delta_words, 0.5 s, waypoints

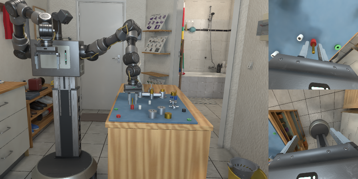R -506 147 1255, 0 100 0, -100 0 -3, 110. L -2 375 1336, 0 100 0, -97 0 -24, 30. Base. Camera 1292, 1 21 98, 100 -3 0

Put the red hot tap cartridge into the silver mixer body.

R right 0 L down 1 tipaway 0 close 30 B500500500
